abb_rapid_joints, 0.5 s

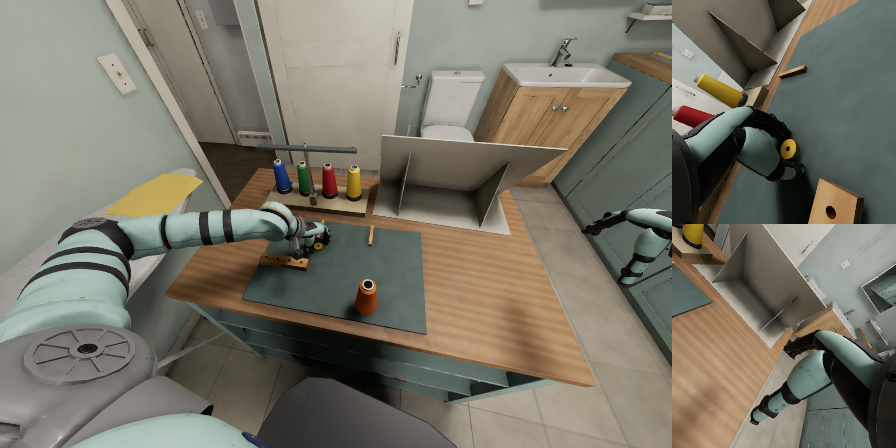R joints 102 95 -92 123 -121 60 -146, 488 -291 233, 0 0 -100, 99 15 0, 81, tips 13 -10 103, 18 89 104, 3 90 105. L joints 43 71 -55 114 61 -52 51, 481 246 21, 0 0 -100, -91 42 0, 40, tips 12 -13 105, 20 -65 106, 6 -66 105. Torso joints 234. Base. Camera 142 30 557, 61 27 -74, 36 -93 -5
T_ROB_R: MoveAbsJ [101.6,95.1,-91.5,122.9,-120.5,60.4,-146.5], vmax, fine, tool0;
T_ROB_R: g_MoveTo 80.6;
T_ROB_R: Set_thumb [12.7,-10.4,103.3];
T_ROB_R: Set_index [17.8,89.0,104.3];
T_ROB_R: Set_middle [3.4,89.6,105.3];
T_ROB_L: MoveAbsJ [42.6,70.9,-54.6,113.6,60.7,-52.4,51.3], vmax, fine, tool0;
T_ROB_L: g_MoveTo 40.1;
T_ROB_L: Set_thumb [12.2,-13.1,104.7];
T_ROB_L: Set_index [19.9,-65.5,105.9];
T_ROB_L: Set_middle [5.7,-66.0,105.3];
Set_torso [234.3];
Set_base [0.0,0.0,0.0];

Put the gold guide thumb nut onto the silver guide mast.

T_ROB_R: Set_thumb [12.6,-10.3,103.3];
T_ROB_L: g_MoveTo 19.6;
T_ROB_L: Set_thumb [12.3,-23.7,104.7];
T_ROB_L: Set_index [19.9,-55.3,105.9];
T_ROB_L: Set_middle [5.7,-54.9,105.4];
Set_base [0.1,0.0,0.0];
